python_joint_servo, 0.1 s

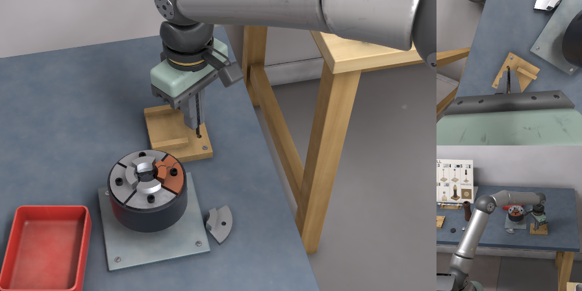R joints 21 46 -30 76 24 67 2, 511 -384 53, -2 4 -100, 84 54 0, 4. Torso joints 469. Camera 638 256 768, -16 -62 -77, -97 24 1
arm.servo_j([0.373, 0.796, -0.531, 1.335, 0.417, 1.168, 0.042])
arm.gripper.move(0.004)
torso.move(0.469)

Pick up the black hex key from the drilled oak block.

arm.servo_j([0.296, 0.761, -0.605, 1.341, 0.441, 1.218, 0.334])
arm.gripper.move(0.000)
